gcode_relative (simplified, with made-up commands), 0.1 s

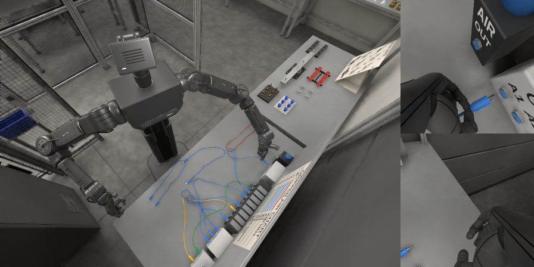R 344 -361 136, 3 52 -85, 72 -60 -34, 10, tips 14 23 90, 15 55 92, 6 36 63, -8 34 55, -18 33 50. L 519 467 53, 50 -55 -66, 18 -68 71, 0, tips 15 -33 90, 16 -45 91, 6 -38 53, -8 -37 47, -19 -35 43. Base. Camera 623 -96 1160, -38 26 -89, 53 85 2

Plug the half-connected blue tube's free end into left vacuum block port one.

T1 G91 G1 X0.0 Y0.0 Z0.0 A0.0 B0.0 C0.0 S10.1
T2 M100 (thumb) -0.1 2.2 1.0
T2 M100 (index) -0.1 -1.8 1.4
